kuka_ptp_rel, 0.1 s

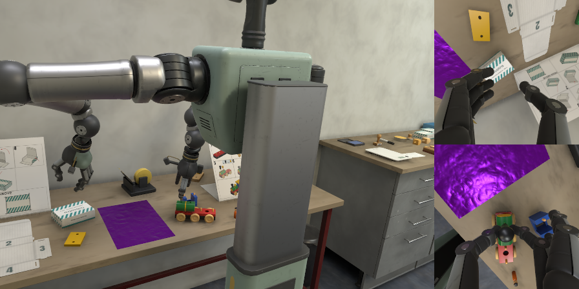R joints 91 -1 -124 112 -54 -22 -135, 371 49 112, 17 12 -98, 88 -47 10, 12, tips 0 -18 144, 23 79 145, 0 12 146, -23 78 145. L joints 61 87 -81 128 -63 -37 11, 425 443 197, 38 20 -90, 34 88 34, 45, tips 0 32 144, 23 -31 146, 0 -30 146, -23 -30 146. Torso joints 867. Base. Camera -735 571 669, 82 -50 -28, -50 -86 7

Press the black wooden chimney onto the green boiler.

R: PTP_REL {A1 -0.22, A2 -0.01, A3 -0.12, A4 -0.44, A5 0.15, A6 0.39, A7 -0.37}
R: GRIP(0.1)
L: GRIP(45.4)
